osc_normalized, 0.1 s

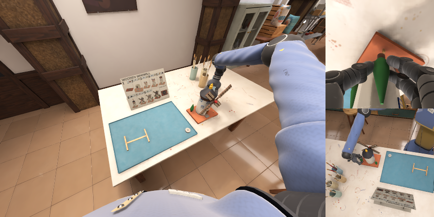R 872 -463 98, -32 24 -92, -60 -80 0, 20, tips 0 -21 177, 15 21 178, -15 21 178. Base. Head -3 47. Camera 138 -11 777, 68 -3 -74, -5 -100 0

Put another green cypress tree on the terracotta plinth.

[-0.009, 0.000, -0.008, 0.007, 0.007, 0.002, 0.93, 0.000, 0.000, 0.000, 0.000, 0.000, 0.000, 0.000, 0.000, 0.000, 0.000, 0.000, 0.000, 0.000, 0.000]
